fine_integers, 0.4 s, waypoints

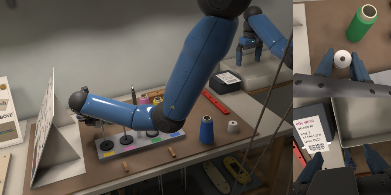R 578 -251 159, 0 0 -100, 0 -100 0, 94. L 515 516 84, 58 -20 -79, -33 -94 -1, 38. Base. Camera -410 529 694, 84 -21 -51, -30 -95 -10
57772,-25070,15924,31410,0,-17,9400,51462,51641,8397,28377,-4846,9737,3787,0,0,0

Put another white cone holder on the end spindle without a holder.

57744,-25099,15958,31415,0,-4,9400,45462,51153,19124,29494,-901,10170,0,-13,10,2
